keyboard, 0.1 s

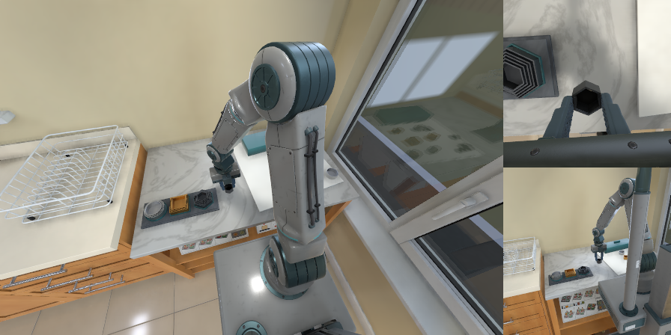R -101 611 400, 1 100 1, 95 -1 30, 35. Base. Head -15 51. Camera 736, 0 77 64, 100 0 0

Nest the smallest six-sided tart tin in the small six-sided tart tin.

> a23 s2 x6
